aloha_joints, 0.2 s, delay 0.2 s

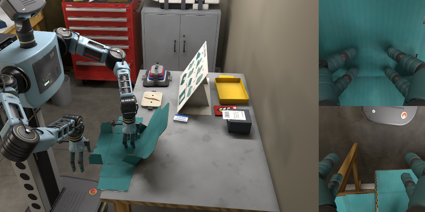R joints 80 53 -121 134 56 -65 -7, 275 -152 838, 0 5 -100, -12 99 5, 100, tips 19 -58 131, 19 58 131, -19 58 131, -19 -59 131. L joints 68 16 -97 79 71 -74 -16, 455 24 816, 0 0 -100, -10 99 0, 44, tips 19 30 130, 19 -30 130, -19 -30 130, -19 30 130. Torso joints 746. Base. Camera 824 -1050 1826, -17 80 -58, 98 20 -1
[1.187, 0.273, -1.694, 1.387, 1.237, -1.289, -0.284, 0.39, 0.019, 0.030, 0.130, 0.019, -0.030, 0.130, -0.019, -0.030, 0.130, -0.019, 0.030, 0.130, 1.389, 0.919, -2.108, 2.339, 0.984, -1.133, -0.121, 0.89, 0.019, -0.058, 0.131, 0.019, 0.058, 0.131, -0.019, 0.058, 0.131, -0.019, -0.059, 0.131, 0.746, 0.000, 0.000, 0.000]

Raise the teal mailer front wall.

[1.175, 0.271, -1.701, 1.372, 1.232, -1.275, -0.291, 0.48, 0.019, 0.035, 0.131, 0.019, -0.034, 0.131, -0.019, -0.034, 0.131, -0.019, 0.035, 0.131, 1.271, 0.691, -2.133, 2.383, 0.601, -1.320, 0.255, 0.64, 0.019, -0.044, 0.131, 0.019, 0.045, 0.131, -0.019, 0.044, 0.131, -0.019, -0.045, 0.131, 0.746, 0.000, 0.000, 0.000]
